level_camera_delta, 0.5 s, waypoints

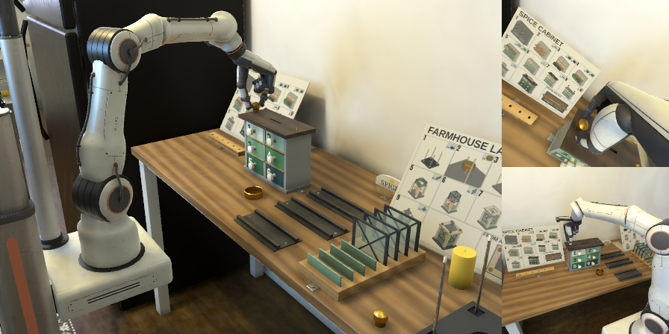R 5 459 1640, 0 100 1, 84 0 54, 16, tips 20 40 177, 23 93 178, 9 63 99, -14 58 88, -31 57 79. Base. Camera 694, -1 39 92, 100 2 0

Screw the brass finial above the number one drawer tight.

R500500500500500500484t487516499i515484498m500500499r500500500l501500499 B500500500
